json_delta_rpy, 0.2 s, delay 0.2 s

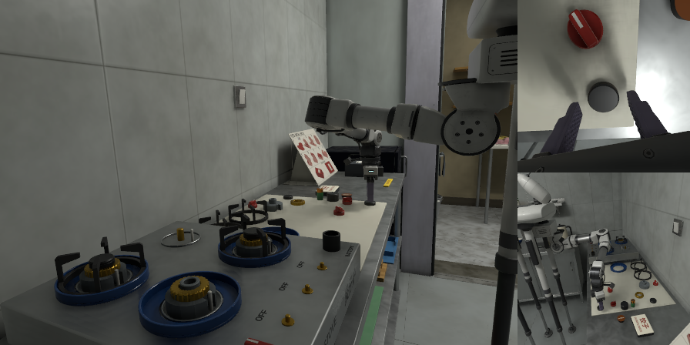R 505 -411 42, 0 0 -100, 18 -98 0, 58. Base. Camera 334 866 372, 44 -88 -18, -90 -44 -5

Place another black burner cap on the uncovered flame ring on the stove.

{"arm": {"position": {"x": 0.0, "y": 0.0, "z": -2.9}, "rotation": {"roll": 0.1, "pitch": 0.0, "yaw": 0.0}, "grip": 0.16}}
